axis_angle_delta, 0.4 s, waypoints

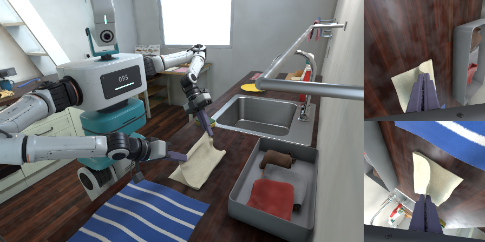R 460 -65 993, 26 78 -57, -89 -4 -46, 2. L 457 152 983, 55 -29 -78, 82 3 57, 2. Base. Camera 823 -566 1444, -52 73 -44, 83 55 -6

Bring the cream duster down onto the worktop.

right position: -0.7 -0.4 -0.8; rotation: -0.43 -0.71 -0.57 0.8; gripper: 0.0
left position: -0.6 -0.2 -0.7; rotation: 0.78 0.39 0.50 0.1; gripper: 0.0
base: 0.0 0.0 0.0
